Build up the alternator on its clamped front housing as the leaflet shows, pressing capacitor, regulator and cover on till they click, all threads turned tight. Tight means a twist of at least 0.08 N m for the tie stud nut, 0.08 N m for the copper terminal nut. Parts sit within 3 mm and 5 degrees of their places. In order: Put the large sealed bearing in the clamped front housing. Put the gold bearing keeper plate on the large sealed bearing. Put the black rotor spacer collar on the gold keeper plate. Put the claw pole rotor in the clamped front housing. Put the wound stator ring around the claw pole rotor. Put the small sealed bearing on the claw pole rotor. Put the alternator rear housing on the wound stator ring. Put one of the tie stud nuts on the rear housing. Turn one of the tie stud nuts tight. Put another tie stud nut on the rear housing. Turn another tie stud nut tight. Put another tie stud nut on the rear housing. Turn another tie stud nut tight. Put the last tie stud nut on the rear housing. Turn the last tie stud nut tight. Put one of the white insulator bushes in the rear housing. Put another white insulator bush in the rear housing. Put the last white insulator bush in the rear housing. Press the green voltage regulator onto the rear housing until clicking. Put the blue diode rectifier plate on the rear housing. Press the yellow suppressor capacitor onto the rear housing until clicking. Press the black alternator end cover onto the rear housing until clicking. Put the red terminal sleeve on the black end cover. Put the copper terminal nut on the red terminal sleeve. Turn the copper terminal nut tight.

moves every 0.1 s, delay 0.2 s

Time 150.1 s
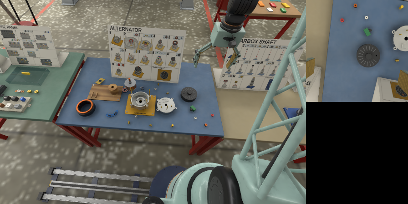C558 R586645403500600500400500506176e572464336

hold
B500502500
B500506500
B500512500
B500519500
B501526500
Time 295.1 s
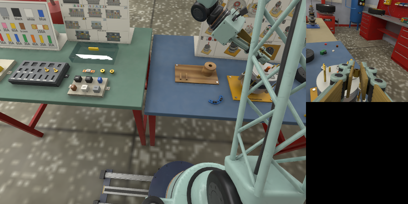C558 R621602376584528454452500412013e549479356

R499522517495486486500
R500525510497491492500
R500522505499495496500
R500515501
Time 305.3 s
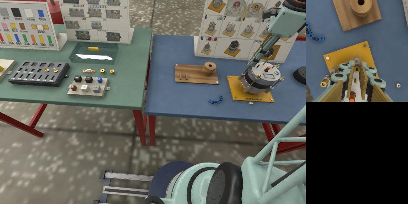C558 R624617384501600499563500577012e586451308

R500499500500542501500
R499499500500542499500
R500499500499542499500
R500499500500542500500
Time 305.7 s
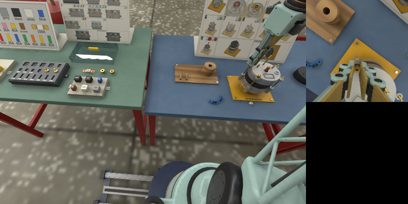C558 R624617384500600499596500526012e586451307

R500499500500537501510
R500499500501522500508
hold
hold
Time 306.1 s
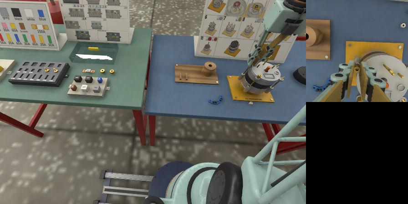C558 R624617384500600500597500477021e586451307

R499500500500494500500
R499500500500479500500
R500500500500465500500
R501501500500458500500
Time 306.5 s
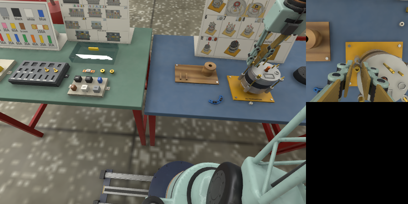C558 R624616384500600500599500489020e586451307

R500500500500457500500
R500500500500458500500
R500500500500458500500
R500500500500458500500
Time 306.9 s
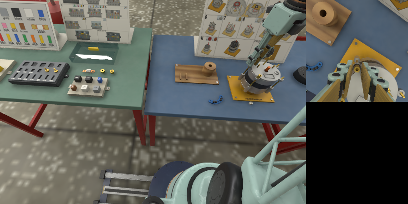C558 R624616384500600500588500548020e586451307

R500500500500458500500
R500500500500458500500
R500500500500458500500
R500500500500458500500
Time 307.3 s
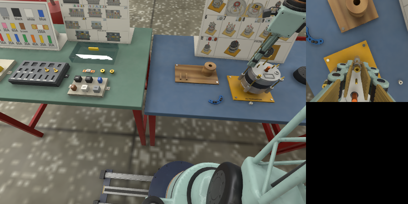C558 R624617384500600500543500590020e586451307

R500500500500458500500
R500500500500458500500
R500500499500458500500
R500500500500458500500
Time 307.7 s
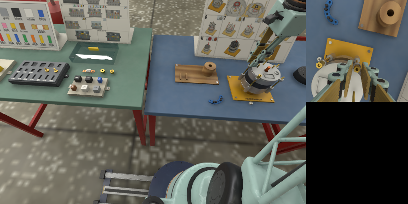C558 R624617384500600500483500599020e586451307

R500500500500458500500
R500500500500458500500
R500500500500458500500
R500500500500458500500
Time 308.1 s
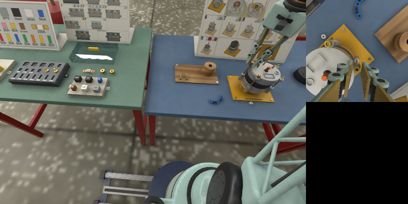C558 R624617384500600500429500570020e586451307

R500500500500458500500
R500500500500458500500
R500500500500458500500
R500500500500458500500
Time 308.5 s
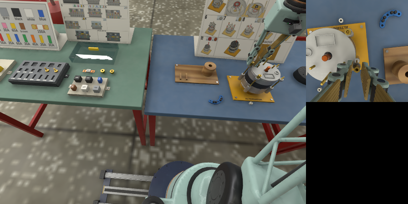C558 R624617384500600500401500516020e586451307

R500500500500458500500
R500500500500458500500
R500500500500458500500
R500500500500458500500
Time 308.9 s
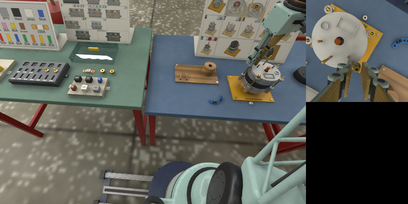C558 R624617384500600500410500456020e586451307

R500500500500458500500
R500500500500458500500
R500500500500458500500
R500500500500458500500
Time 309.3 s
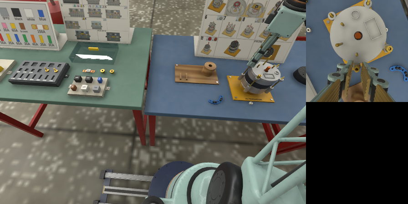C558 R624616384500600500453500412020e586451307

R500500500500458500500
R500500500500458500500
R500500500500466500500
R500500500500482500500
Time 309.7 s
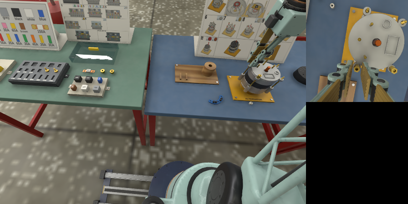C558 R624617384500600500513500401020e586451307

hold
hold
R500500500500500500488
hold
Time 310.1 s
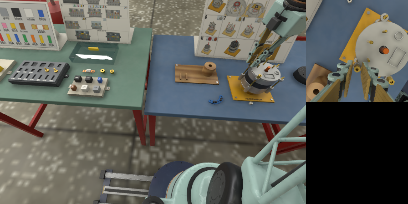C558 R624617384500600499528500404020e586451308

hold
hold
hold
hold
hold
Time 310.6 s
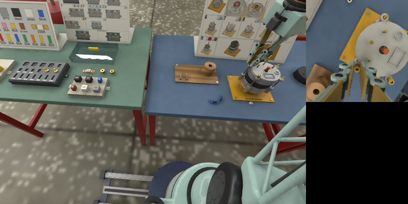C558 R624617384500600500529500404012e586451308

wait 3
R500499500
hold
hold
R500499500500518500500
R500499500500535500500
R500499500500542500500
R500499500500542500500
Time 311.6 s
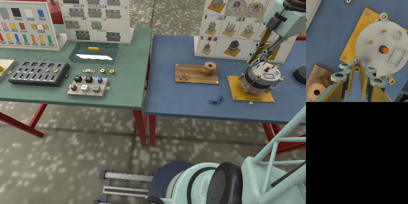C558 R624617384500600500512500401012e586451307

R500499500500542500500
R500499500500542500500
R500499500500542500500
R500499500500542500500
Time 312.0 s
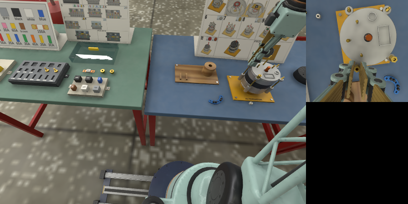C558 R624617384500600500452500412012e586451307

R500498500500542500500
R500498500500542500500
R500498500499542500500
R500498500499542500500
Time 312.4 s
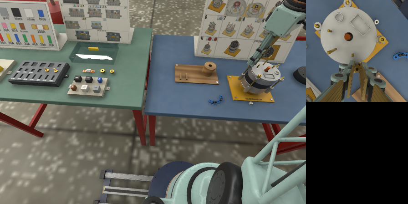C558 R624617384500600500410500456012e586451307

R500498500500542500500
R500498499501542500500
R500498500501542500500
R500498500499542500500
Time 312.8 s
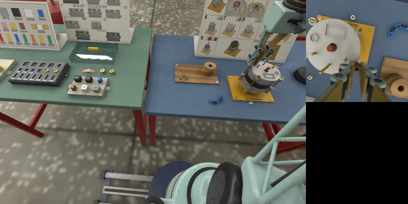C558 R624617384500600500401500516012e586451307

R499498500499542500500
R499498500500542500500
R499498500501542500500
R500498500500542500500
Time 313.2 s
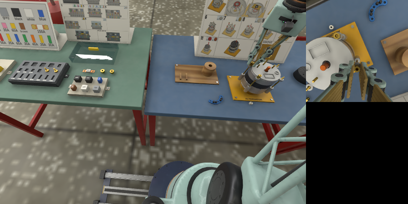C558 R624617384500600499429501571012e586451308

R499498500500542501500
R499498500501542500500
R499498500501543500500
R499498500500542500500
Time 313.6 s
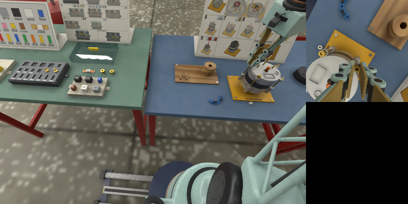C558 R624617384500600499483501599012e586451307

R499498500500542501500
R499498500500542501500
R499498500500542500500
R499498500500543500500
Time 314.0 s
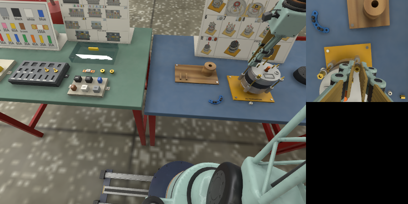C558 R624617384500600500544500590012e586451308

R499498500501542500500
R499498500501542501500
R499498501500542501500
R499498501500542500500
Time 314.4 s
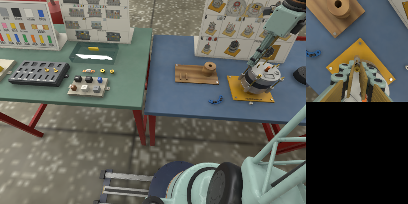C558 R624617384500600500588500548012e586451307

R499498501500542500500
R500498500501537500510
R500498501500522500508
hold
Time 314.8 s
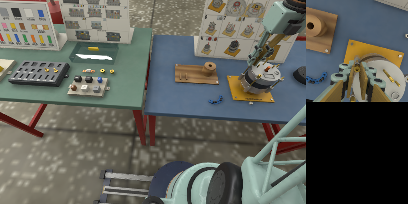C558 R624617384500600499599500489012e586451308

hold
R500501499500494500500
R500500499501479500500
R500500500500465500500
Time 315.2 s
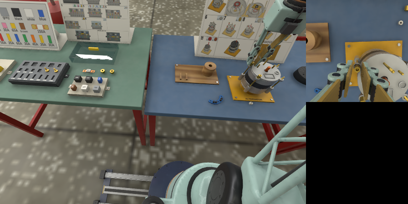C558 R624616384500600499597500477020e586451308

R500500500500458501500
R500501501500457501500
R500500499500458500500
R499499500500458500500
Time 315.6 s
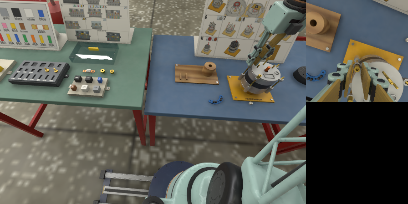C558 R624616384500600500596500527020e586451307

R500500500500458500500
R501500500500458500500
R500500500500458500500
R500500500500458500500
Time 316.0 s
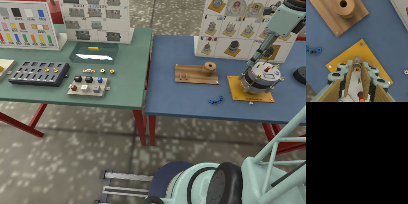C558 R624616384500600500563500578020e586451307

R500500500500458500500
R500500500500458500500
R500500500500458500500
R500500500500458500500
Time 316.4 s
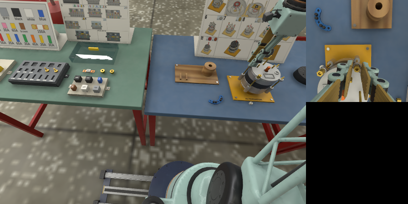C558 R624616384500600500506500600020e586451307

R500500500500458500500
R500500500500458500500
R500500500500458500500
R500500500500458500500
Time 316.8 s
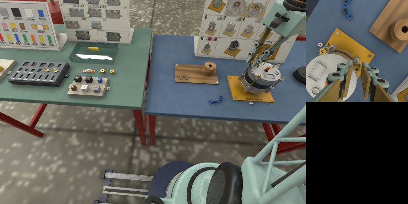C558 R624616384500600500447500585020e586451307

R500500500500458500500
R500500500500458500500
R500500500500458500500
R500500500500458500500
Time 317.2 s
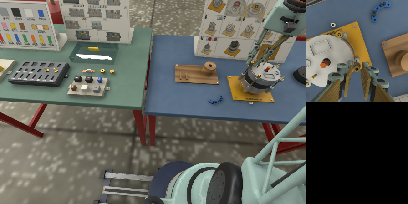C558 R624616384500600500408500538020e586451307

R500500500500458500500
R500500500500458500500
R500500500500458500500
R500500500500458500500
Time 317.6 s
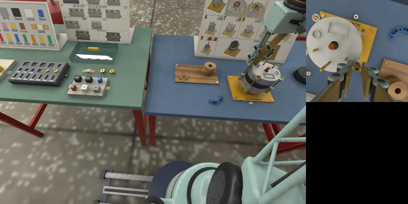C558 R624616384500600500402500478020e586451307

R500500500500458500500
R500500500500458500500
R500500500500458500500
R500500500500458500500
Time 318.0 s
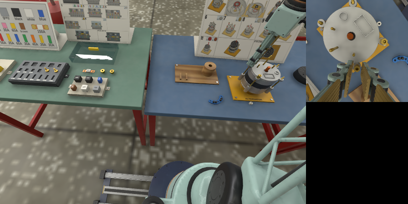C558 R624616384500600500433500425020e586451307

R500500500500458500500
R500500500500458500500
R500500500500458500500
R500500500500465500500
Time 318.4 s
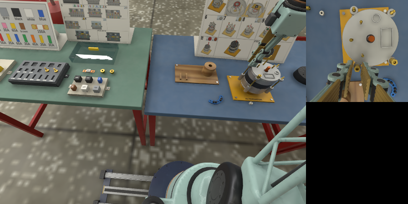C558 R624616384500600500489500401020e586451307

R500500500500482500500
R500500500500495500500
hold
R500500500500501500488
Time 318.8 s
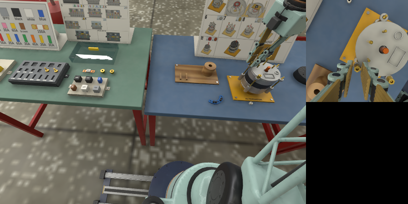C558 R624616384500600500529500404020e586451307

hold
hold
hold
hold
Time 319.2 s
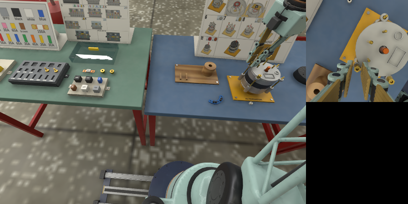C558 R624616384500600500528500404013e586451307

hold
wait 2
R500500500500517500500
R500500500500534500500
R500500500500542500500
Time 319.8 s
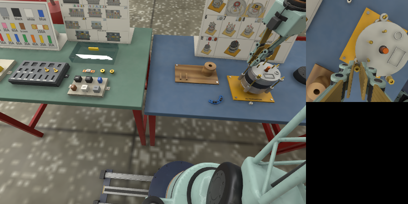C558 R624616384500600500520500402012e586451307

R500500500500542500500
R500500500500542500500
R500500500500542500500
R500500500500542500500
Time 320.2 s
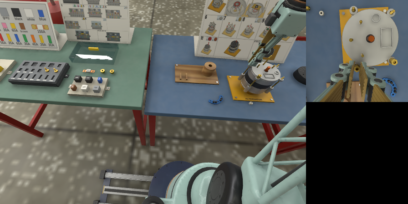C558 R624616384500600500459500409012e586451307

R500500500500542500500
R500500500500542500500
R500500500500542500500
R500500500500542500500
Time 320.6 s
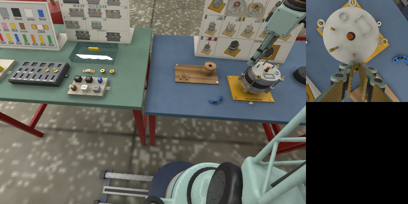C558 R624616384500600500414500449012e586451307

R500500500500542500500
R500500500499542500500
R500500500500542500500
R500500500500542500500
